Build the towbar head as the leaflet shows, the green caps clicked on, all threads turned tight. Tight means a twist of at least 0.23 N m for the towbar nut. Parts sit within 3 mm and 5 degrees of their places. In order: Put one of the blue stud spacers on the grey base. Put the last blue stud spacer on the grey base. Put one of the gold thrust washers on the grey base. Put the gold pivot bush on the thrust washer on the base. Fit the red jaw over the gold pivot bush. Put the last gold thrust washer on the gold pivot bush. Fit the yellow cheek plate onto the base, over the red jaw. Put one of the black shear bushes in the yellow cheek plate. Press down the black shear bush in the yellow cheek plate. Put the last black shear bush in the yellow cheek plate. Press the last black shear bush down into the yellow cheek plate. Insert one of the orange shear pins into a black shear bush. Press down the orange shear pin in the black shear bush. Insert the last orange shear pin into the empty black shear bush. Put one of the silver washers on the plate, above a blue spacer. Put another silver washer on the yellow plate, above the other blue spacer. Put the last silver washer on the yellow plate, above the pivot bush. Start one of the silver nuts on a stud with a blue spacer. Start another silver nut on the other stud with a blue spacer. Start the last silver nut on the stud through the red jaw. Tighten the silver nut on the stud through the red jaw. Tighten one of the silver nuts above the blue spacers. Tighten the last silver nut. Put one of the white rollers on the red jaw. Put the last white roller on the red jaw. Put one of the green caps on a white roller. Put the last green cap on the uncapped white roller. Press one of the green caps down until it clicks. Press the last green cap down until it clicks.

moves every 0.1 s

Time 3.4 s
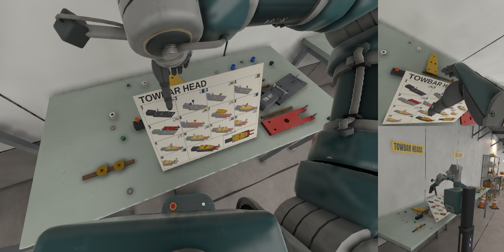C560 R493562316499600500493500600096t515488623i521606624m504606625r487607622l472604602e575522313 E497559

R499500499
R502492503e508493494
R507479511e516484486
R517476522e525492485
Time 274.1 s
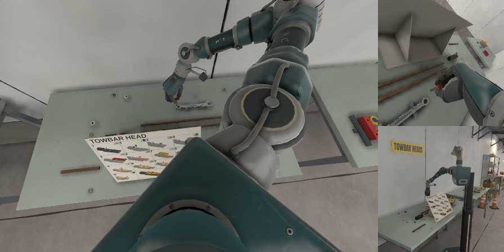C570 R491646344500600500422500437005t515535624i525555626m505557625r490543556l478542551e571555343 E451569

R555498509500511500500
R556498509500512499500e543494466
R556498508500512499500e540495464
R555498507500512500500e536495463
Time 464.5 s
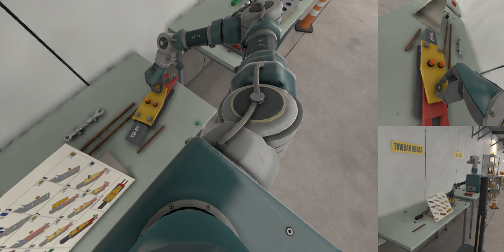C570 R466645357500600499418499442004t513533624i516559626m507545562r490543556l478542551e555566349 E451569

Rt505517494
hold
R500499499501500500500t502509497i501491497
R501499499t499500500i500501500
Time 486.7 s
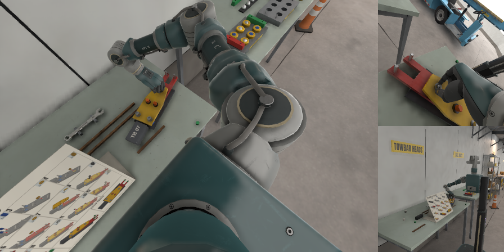C570 R466646357501600500594499467002t516536624i515561625m507545563r489543556l478542551e514568351 E451569

R502500499500501501500
hold
hold
R501500498500504500500
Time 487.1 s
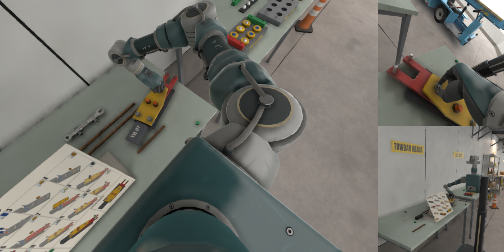C570 R466646357500600500594500465002t516536624i516561625m507545563r489543556l478542551e515568351 E451569

R501500498500508500500
R501500499500510500500
R501500499500510501500
R501500498501510501500
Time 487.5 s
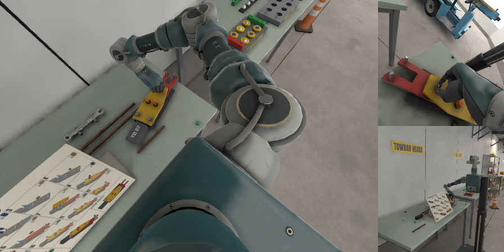C570 R466646357500600500588500452002t516536624i515561625m507545563r489543556l478542551e515568351 E451569

R502500498501510500500
R501500498500510500500
R501500498500510500500
R501500498500509500500
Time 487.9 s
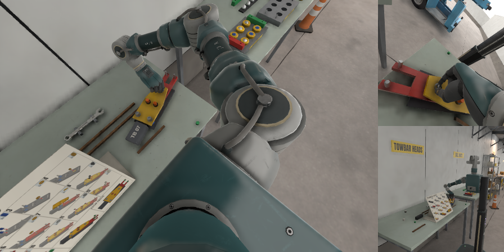C570 R466646357501600500579499439002t516536624i516561625m507545563r489543556l478542551e516569351 E451569

R501500498500508500500
R501500498501506501500
R501500498501503501500
hold
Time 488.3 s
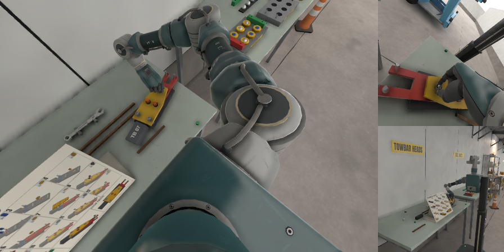C570 R466646357500600500574500433002t516536624i516561625m507545563r489543556l478542551e517569351 E451569

hold
R501501498
R501501498500500500500
R501501498500504500500
R501501498500508501500
R501501498501510501500
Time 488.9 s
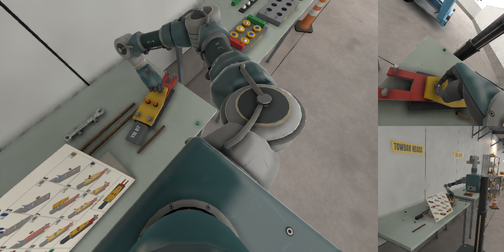C570 R466646357500600499570499429002t516536624i516561625m507545563r489543556l478542551e518570351 E451569

R501501498501510500500
R501501498500510500500
R501501498500510501500
R501501498501510501500
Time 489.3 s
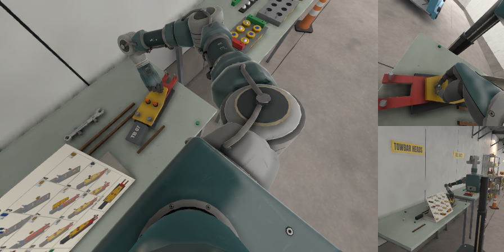C570 R466646357501600499559499419002t515536624i516561625m507545563r489543556l478542551e520570351 E451569

R501501498501510500500t507543474
R501501498500510500500
R501501498500509501500
R501501497501505501500
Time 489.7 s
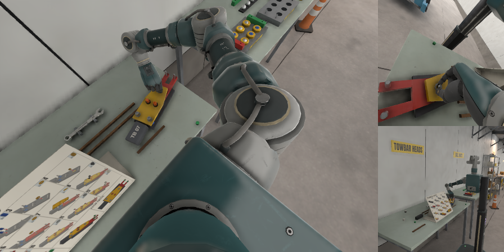C570 R466646357501600499546499411001t513536624i516561625m507545563r489543556l478542551e522571351 E451569

R500501497501502501500
hold
hold
R500501497501504500500
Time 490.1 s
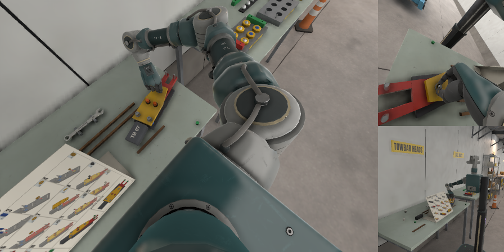C570 R466646357500600500544500410002t513536624i516561625m507545563r489543556l478542551e522571351 E451569

R501501497501508500500
R501501497500509501500t511543473
R500501497500509501500
R500501497501509500500e504498501
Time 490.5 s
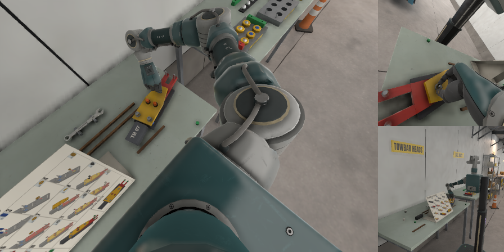C570 R466646357500600499533499405001t511536624i516560625m507545563r489543556l478542551e525571351 E451569

R500501497501509500500
R500501497501508501500t513544474
R500501497501507501500
R500501497500505501500
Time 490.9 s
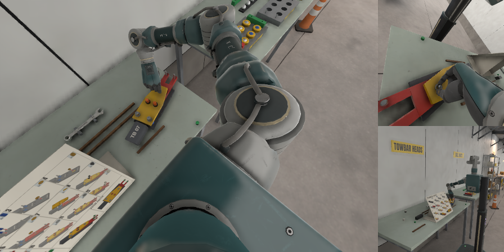C570 R466645357501600500521500402001t511536624i516560625m507545563r489543556l478542551e527570352 E451569

Rt514544473i509459474
hold
R500501497501500500500
hold
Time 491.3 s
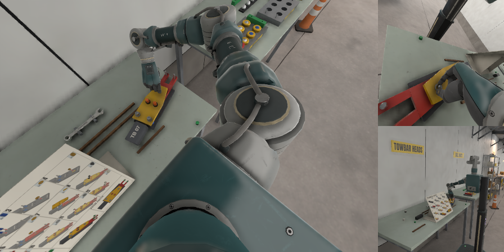C570 R466645357500600499518499402002t512536624i516560625m507545563r489543556l478542551e528570352 E451569

hold
R500501498501504501500
R500500498501508501500t515544472
R500501498501509500500
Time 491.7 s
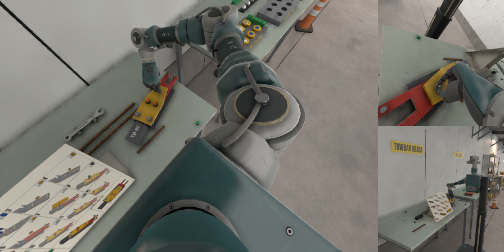C570 R466645357500600500512500401002t512536624i516560625m507545563r489543556l478542551e529570352 E451569

R500501498500508500500
R500501498500506500500
R501501498501503501500
hold
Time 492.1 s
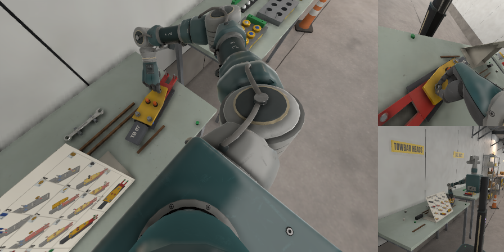C570 R466645357500600499503499400002t514536624i516560625m507545563r489543556l478542551e531570352 E451569

hold
R501501498501504500500
R501501498501508500500
R501501498501510500500
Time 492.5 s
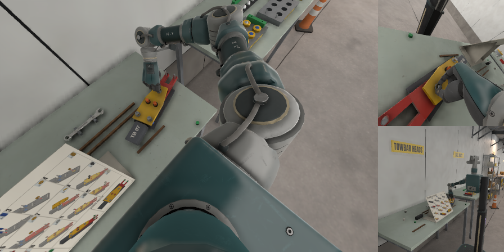C570 R466645357500600499498499400002t514536624i516560625m507545563r489543556l478542551e533570352 E451569

R501501498501510500500
R501501498501510500500
R501501498501508500500
R501501498501506500500
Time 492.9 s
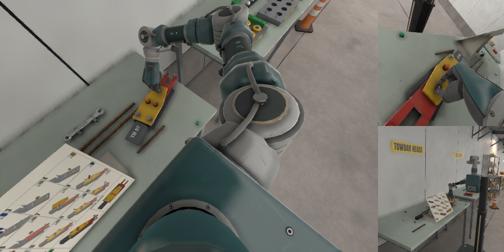C570 R466645357500600499484499401002t513536624i516560625m507545563r489543556l478542551e536570352 E451569

Rt514545472i509459475
hold
hold
R501501498501504500500
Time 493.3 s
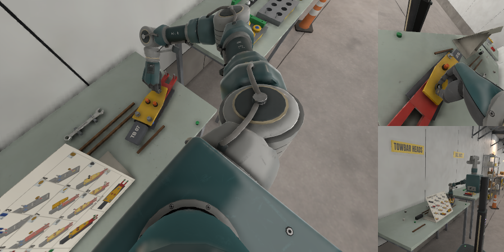C570 R466645357500600499481499402002t513536624i516560625m507545563r489543556l478542551e537569352 E451569

R501501498501507500500
R501501498501509501500t515545471
R501501498501509501500
R501501498501509500500
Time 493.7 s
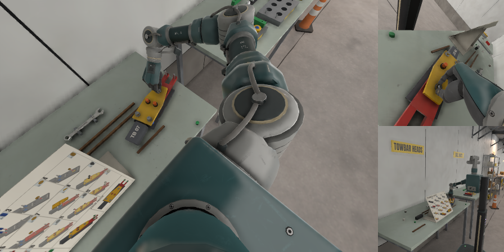C570 R466645357500600499470499405002t513536624i516560625m507545563r489543556l478542551e540569352 E451569

R500501498501508500500
R500501498501505500500
R501501498501503500500
hold
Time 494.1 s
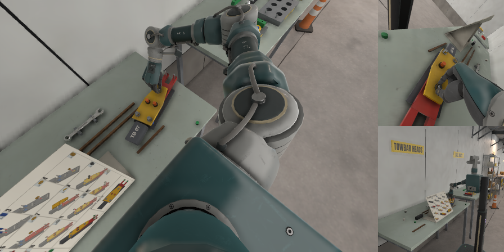C570 R466645357500600499463499407002t513536624i516560625m507545563r489543556l478542551e542569351 E451569

hold
R500501498501505500500
R500501498501510500500t517545471i510460475
R501501497501511500500
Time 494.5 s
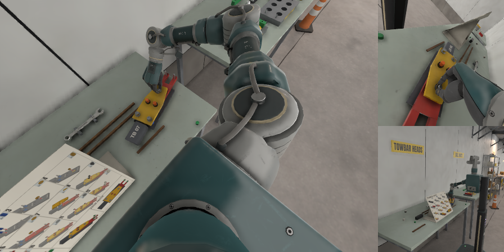C570 R466645357500600499456499410002t513536624i516560625m507545563r489543556l478542551e543569351 E451569

R501501498501510500500
R501501498501508500500
hold
hold
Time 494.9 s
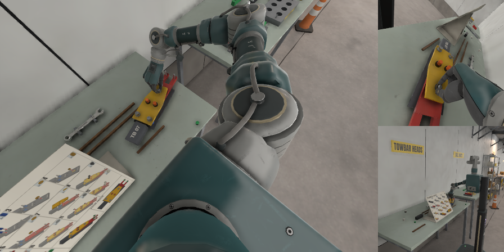C570 R466645357500600499447499415002t514535624i516560625m507545563r489543556l478542551e546568351 E451569

R500501498501504500500
R501501497501508500500
R501501497501509500500i510460477
R501501498501509500500
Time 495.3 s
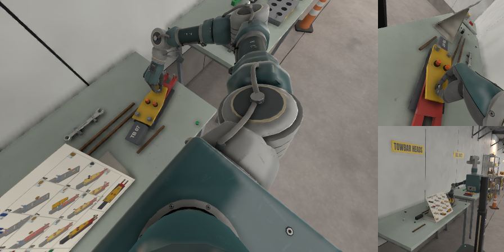C570 R466645357500600499440499420002t514535624i516560625m507545563r489543556l478542551e548568350 E451569

R501501498501509500500
R501501498501508500500
R500501498501505500500
R500501498501503499500
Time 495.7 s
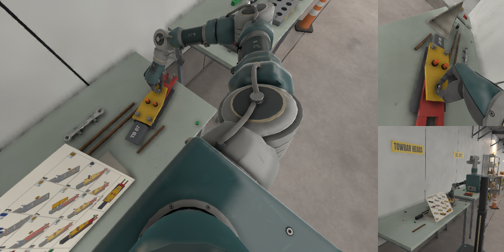C570 R466645357500600499432499426002t513536624i516560625m507545563r489543556l478542551e551567350 E451569

hold
hold
R500501498501505500500
R500501498502509500500
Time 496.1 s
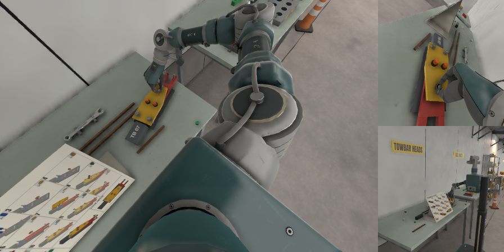C570 R466645357500600499430499429002t513535624i516560625m507545563r489543556l478542551e551567350 E451569

R501501498502510500500
R500501498501509500500
R500501498501507500500
hold
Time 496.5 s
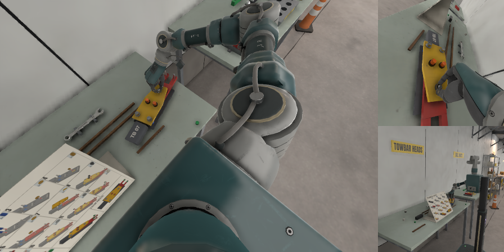C570 R466645357500600499422499437002t512536624i516560625m507545563r489543556l478542551e554566349 E451569

hold
Rt515536481i506468484
Rt506513496i502488496
Rt500499500i500501500
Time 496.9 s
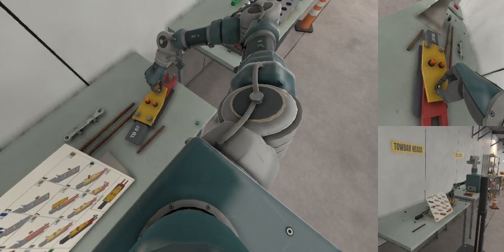C570 R466645357500600499421499438002t512535624i517560625m507545563r489543556l478542551e554566349 E451569

Rt500499500i499502500
Rt501499499i499503500
Rt501499499i499503500
Rt502494500i500506500m500500502r500499501l500499501
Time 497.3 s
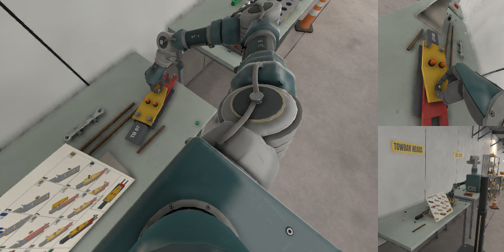C570 R466645357500600500421500438007t511532624i516563625m507545563r489543556l478542551e554566349 E451569

Rt503490500i499510500m500500504r500500503
Rt503492501i499512501m500500506r500499505l500499504
Ri499510501m499500506r501497505l502498505
Rt501500501i499503501m499499508r501497508l501498508
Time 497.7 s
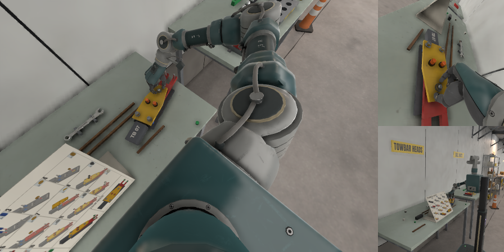C570 R466645357500600500421500438020t514523624i515572625m507545569r490542560l478540554e554566349 E451569

Rt501507499i500496500m500499505r500498505l501499505
Rt502517496i502485497m500499501r500500501l500501501
Rt503526492i504475493m500500497r500500497l501501497
Rt502520493
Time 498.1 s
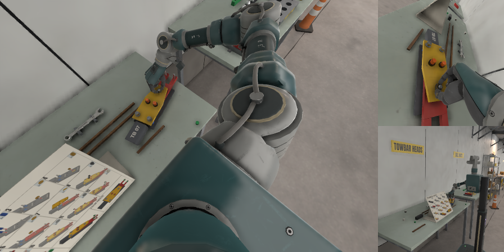C570 R466646357500600500421500438004t516534623i517562623m506543572r490540564l479540558e555566349 E451569

R500497498t499489502i498508502m500500502r500500502l500500502
R500494498t499487503i497510503m500500502r500500502l500500502
R500492498t499486502i497511502m500500502r500500502
R500493498500497500500t500495501i499504501m500500502r500500501l500500501
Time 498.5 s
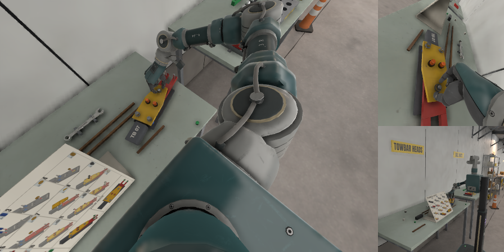C570 R467644357500600500421500438019t515523625i515570626m506544573r490540565l479540558e555566349 E451569

R500496499500479500500t500501500i500499500
R499498500500459500500m500500501
R498499499499449500500e453508508
R499499499499447500500t500501499
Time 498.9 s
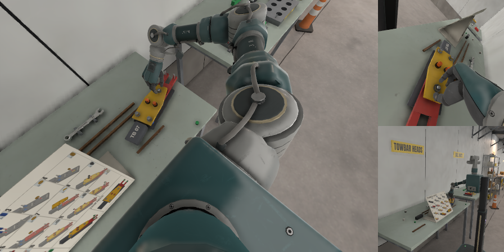C570 R466643357500600500459500409018t515524625i515570626m506543574r490540566l478539559e544568351 E451569

R500499499500447500500
R500499498500447500500
R500499498499446499500
R500499498500446499500
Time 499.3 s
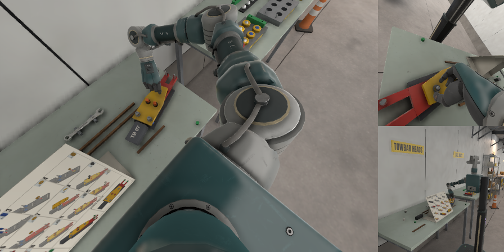C570 R466643357499600500533500406017t515524624i515570626m506543574r490540566l478539559e526569352 E451569

R499499498500447499500
R500499498500447500500e476494498
R500499498500447500500
R500499499500447500500e484482501
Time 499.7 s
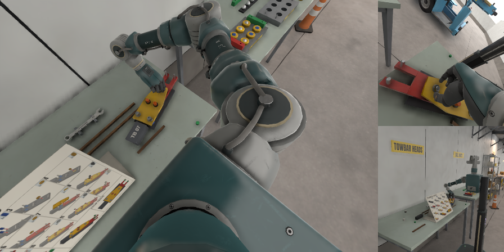C570 R467643357499600500590501456017t515524624i515570626m506543574r490540566l478539559e517567351 E451569

R500500498500447499500
R500499498500447499500
R500499498500448500500
R500499499500448500500e509486503
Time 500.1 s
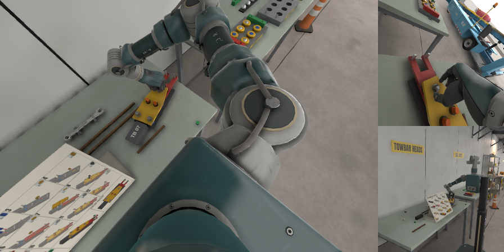C570 R467643357500600500595500531017t515524624i515570626m506543574r490540566l478539559e516560352 E451569

R500500498500448500500
R500500498499448500500
R501500498499448500500
R501499498500447500500
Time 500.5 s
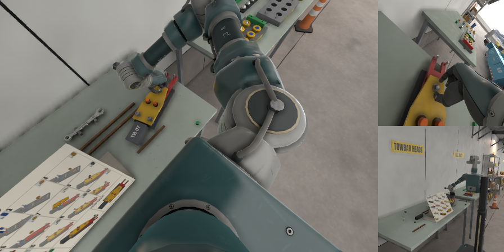C570 R467643357500600499547500588017t515524624i515570626m506543574r490540566l478539559e524555354 E451569

R500499498500447501500
R500499498500448501500
R501500499500448500500e555504494
R501499499500451500500e557510491
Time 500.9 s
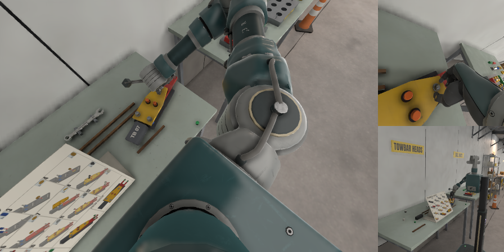C570 R466643356500600500472500596017t515524624i515570626m506543574r490540566l478539559e542553354 E451569

R501499500500469501500
R500499500500488501500
hold
hold
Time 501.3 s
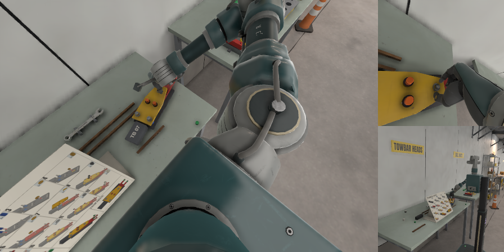C570 R466643356500600500446500584017t515524624i515570626m506543574r490540566l478539559e551554352 E451569

hold
hold
R501499499
hold
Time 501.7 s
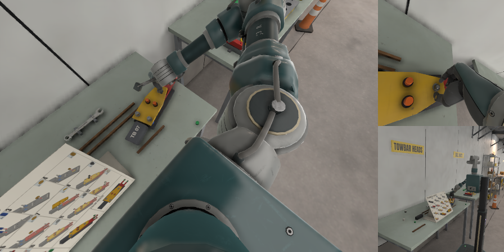C570 R467643357500600500447500585017t515524624i515570626m506543574r490540566l478539559e551554352 E451569

hold
R498489491t500502500i500497499
R496480480t500503500i501494499
R493481465t501512497i502486496m500500498r500501498l500500499
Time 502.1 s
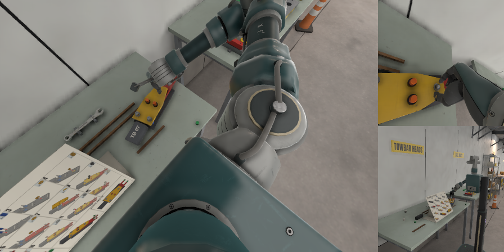C570 R465638351500600500447500585013t515527624i516566625m506543574r490540566l478539559e551553352 E451569

R491490453t500501500i500499500m500501500r500500501l501500500
R489495448t501510498i501492498m500500498r500500499l501500499
R488497447t499495502i498507502m500500501r500500501l500500501
R489498448i499505501e458506504
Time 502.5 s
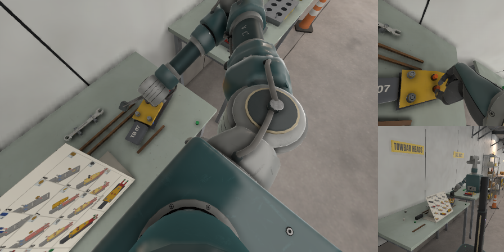C570 R461636330500600500447500585006t516531624i516562624m506543573r490540565l479539559e539555354 E451569

R490500451
R493506462
R495512475
R498510488
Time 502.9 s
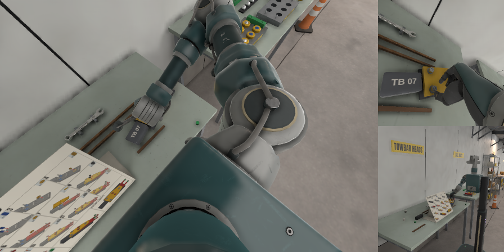C570 R459639317500600500447500585013t515527625i515567625m506544574r490540566l478539560e524561354 E451569

hold
hold
R500500499
hold
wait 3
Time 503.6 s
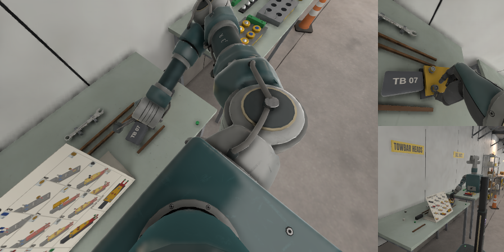C570 R459640317500600500447500585013t515527625i515567625m506544574r490540566l478539560e523562353 E451569

hold
R499499498
hold
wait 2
R500503498
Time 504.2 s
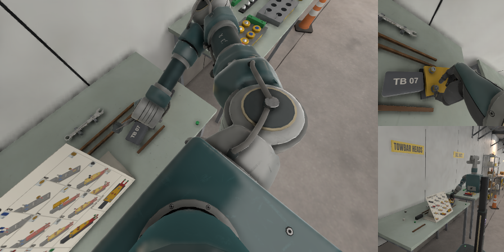C570 R458640316500600500447500585013t515527625i515567625m506544574r490540566l478539560e522562353 E451569

R500506498
R500508499
R500507499
R500507498
